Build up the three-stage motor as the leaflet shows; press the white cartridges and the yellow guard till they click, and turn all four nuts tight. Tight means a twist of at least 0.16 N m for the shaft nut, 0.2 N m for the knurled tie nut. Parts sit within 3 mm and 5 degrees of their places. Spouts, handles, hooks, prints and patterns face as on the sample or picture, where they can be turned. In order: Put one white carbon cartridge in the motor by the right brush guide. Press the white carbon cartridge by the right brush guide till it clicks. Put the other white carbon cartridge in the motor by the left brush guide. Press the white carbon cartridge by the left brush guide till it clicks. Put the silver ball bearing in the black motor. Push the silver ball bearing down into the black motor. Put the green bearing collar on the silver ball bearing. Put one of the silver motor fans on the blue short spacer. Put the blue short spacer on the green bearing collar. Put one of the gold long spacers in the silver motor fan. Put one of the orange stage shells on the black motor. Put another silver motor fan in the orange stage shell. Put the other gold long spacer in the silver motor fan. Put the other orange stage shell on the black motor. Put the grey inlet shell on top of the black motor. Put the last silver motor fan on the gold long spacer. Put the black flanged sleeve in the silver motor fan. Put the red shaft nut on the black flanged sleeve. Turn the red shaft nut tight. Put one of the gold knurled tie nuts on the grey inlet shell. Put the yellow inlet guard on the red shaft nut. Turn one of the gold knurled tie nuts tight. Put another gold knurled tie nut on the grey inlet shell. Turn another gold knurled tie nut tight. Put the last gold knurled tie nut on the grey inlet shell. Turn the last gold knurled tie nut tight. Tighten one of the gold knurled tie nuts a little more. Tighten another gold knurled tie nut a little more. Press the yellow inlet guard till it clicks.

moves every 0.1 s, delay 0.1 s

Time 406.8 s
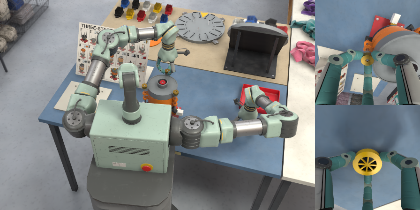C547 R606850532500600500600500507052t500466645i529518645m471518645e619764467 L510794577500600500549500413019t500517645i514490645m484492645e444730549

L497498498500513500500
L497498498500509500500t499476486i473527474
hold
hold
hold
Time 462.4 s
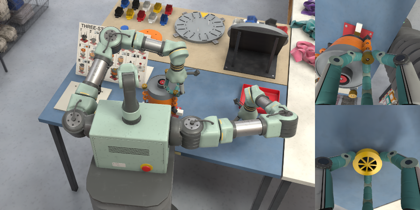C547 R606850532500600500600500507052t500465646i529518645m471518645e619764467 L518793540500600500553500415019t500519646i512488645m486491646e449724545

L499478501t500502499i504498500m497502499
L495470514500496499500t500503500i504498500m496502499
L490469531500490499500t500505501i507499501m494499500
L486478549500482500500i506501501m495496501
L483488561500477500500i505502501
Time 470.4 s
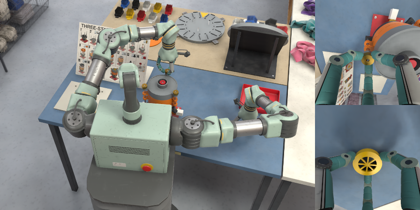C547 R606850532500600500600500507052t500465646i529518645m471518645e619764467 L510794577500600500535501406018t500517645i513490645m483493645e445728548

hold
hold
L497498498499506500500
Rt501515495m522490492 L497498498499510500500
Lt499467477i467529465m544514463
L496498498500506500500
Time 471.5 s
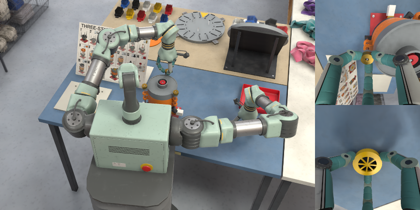C547 R606850532500600500600500507052t500465645i529518645m471518646e619764467 L509793577500600500526500403018t500517645i514489646m485494645e445728548

L499498499500508500500t499470480i469531468m539509469
L499498499500509500500t499471481i470531470m539508471
L499498499500507500500t499472482i471531471m538507472
Lt499472483i472531472m538506473
Lt499472483i473531472
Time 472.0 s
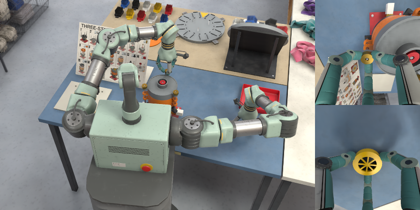C547 R606850532500600500600500507052t500465645i529518645m471518646e619764467 L509793577500600500519500402018t500517645i514489646m485494645e445728548

Lt499472482m533512475
Lt499471481i472527472m509519490
Lt499483490i483502491m496511502
R498498501500499500500 Lt500498500i498494502m487499510
Lt500510503i509483508m478492512
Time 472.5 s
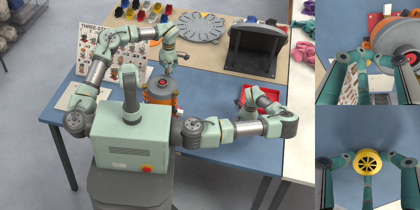C547 R606850532500600500600500507052t500465645i529518645m471518646e619764467 L510794576500600499517499401010t500511643i510510638m511495632e445729548

R499499500500499500500 Lt500520502i516478508m469487513
R499497499 L497498503t500531500i523474506m458482512
R497487499 L496492501t500541502i503486501m476494509
R494476500500501500500 L493482499t500523503i491500494m488499504
R481463503 L479473499500498500500t500492500i470514481m513511491
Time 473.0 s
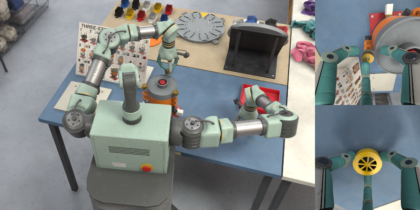C547 R606849532500600500600500508052t500465645i529518645m471518646e619764467 L510791577500600500517500401045t500544647i527487646m487489640e445727548

R465455507 L462466500500497500500t500467494i465519472m531519474
R451451510 L444472500500495500500t500516498i523487507m478487505
R444451512 L431481501500494500500t500513499
R441452513 L425489501500492500500t500508500m470479512
R441453513500499500500 L424492502500492500500t500486498i512492503m488493503
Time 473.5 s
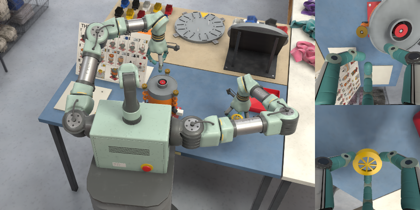C547 R593833535500600501600500507052t500465645i529518645m471518646e618761470 L495782578500600500522500402052t500552648i522489644m478488644e431720547

R441454513e489479540 L424493501500492500500t500491499i505496500m495497501
R441454512 L425493501500492500500
R441454512 L424493501500493500500t500502500
R440454512 L424493501499493500500t500502500m499499500
R440454513 L424493501499493501500i501500500
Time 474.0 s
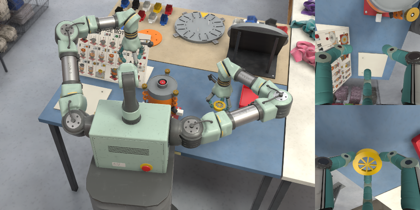C547 R570815541500600501600500508052t500465645i529518645m471518646e614753485 L465779579500600501532500405068t500542647i536479647m464479647e402717544

R440454513500499500500 L424493501499492501500
R440454513 L425493501500492501500
R440455513 L428493501500492500500
R439457513 L440494500500492500500
R437461514 L454495500500493500500
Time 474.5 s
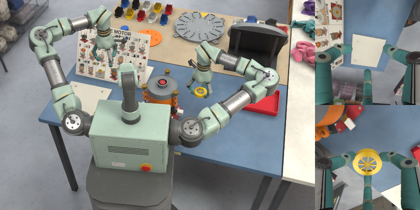C547 R546796546500600501600500509052t500465645i529518645m471518646e602742504 L434777579500600500542500409070t500543647i537479647m463478647e379717535

R434469514 L473497500500495501500
R431478515
R430488515500499500500
R432495515
R445502512
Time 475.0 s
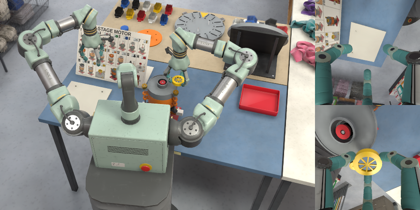C547 R519785552500600500600500509052t500465645i529518645m471518646e582732523 L422776580500600500548500412070t500543647i537479647m463478647e372718531

R461506508
R479506503
hold
R499501499500500501500
hold
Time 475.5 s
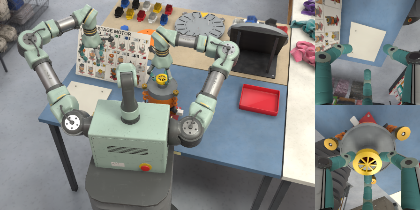C547 R503786556501600500600499510052t500465645i529518645m471518646e568732531 L422776580500600500548500412070t500543647i537479647m463478647e372718531

R501499499
hold
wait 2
R502499499 L502499498
hold
hold
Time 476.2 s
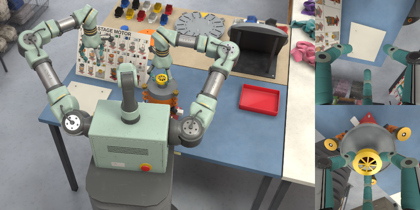C547 R503787556500600500600500510052t500465645i529518645m471518646e569733532 L422776580500600500548500412070t500543647i537479647m463478647e372718531

hold
L501499499
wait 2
R501502498
R502506498
R502509498
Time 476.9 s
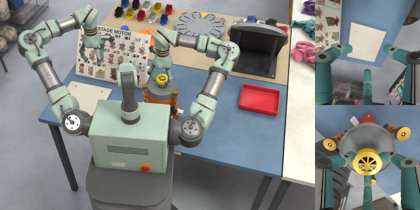C547 R503787556500600500600500510052t500465645i529518645m471518646e569733531 L423776580500600500548500412070t500543647i537479647m463478647e372718531

R502510498
R501509498
R501509499
R501508498t501516495i476486490m523490491
R501506498
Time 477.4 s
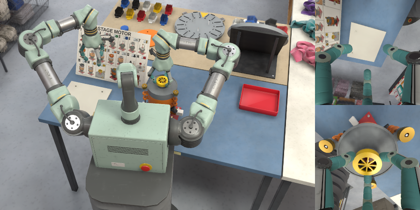C547 R503791556500600501600500510052t500465645i528518645m470518646e570735532 L423776580500600500548500412070t500543647i537479647m463478647e372718531

R501502498t501517495i474485488m525489490
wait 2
Rt500509497i486492495m512494496
R501499498500499500500t500501500i499500500m500500501
R501494498t500499500i501501500m499501500
R500488498500500500500t500497500i502501500m498501500
R500483499t500497500i502501500m497502500
